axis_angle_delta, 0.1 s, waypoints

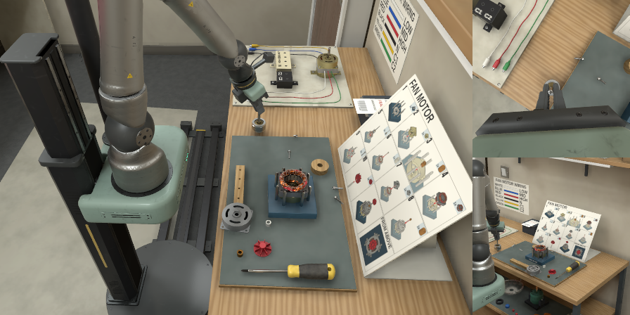R 353 227 96, 32 23 -92, 59 -81 0, 7. Base. Camera 342 -717 802, -5 72 -69, 100 5 -2

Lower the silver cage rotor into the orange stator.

position: 0.0 0.0 1.5; rotation: 0.45 -0.04 -0.89 0.8; gripper: 0.0
base: 0.0 0.0 0.0
